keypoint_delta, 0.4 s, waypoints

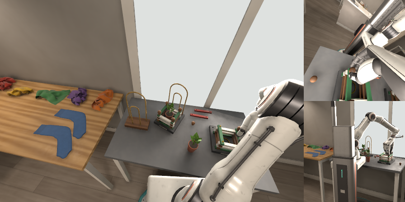R 533 648 315, -1 100 -1, -53 -1 -84, 21, tips 22 46 177, 34 87 179, 9 90 178, -14 57 94, -31 55 84. Base. Camera 792, 0 70 71, 100 0 0

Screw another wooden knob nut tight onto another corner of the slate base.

R501499500495501483506501518t501510497i499495498m500496498r500500499l501500499 B500500500
